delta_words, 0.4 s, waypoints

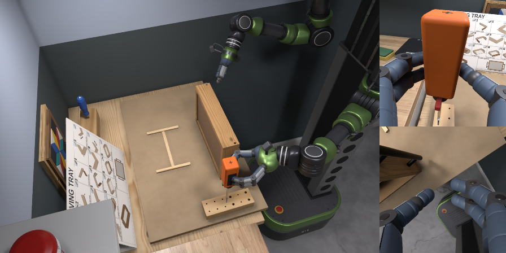R 106 918 1032, -28 96 -8, 23 15 96, 21, tips 0 -20 145, 12 19 147, -12 18 147. L 109 832 507, -92 16 -36, -36 3 93, 36, tips 0 26 144, 12 -26 145, -12 -26 145. Base. Camera 1951, -2 77 64, 100 3 0

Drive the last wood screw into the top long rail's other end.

R right 0 close 1i500500500m500500500 L up 30 away 22 tipnear 2 ccw 6 tipright 3 close 15t500465484i500530488m500531487 B500500500
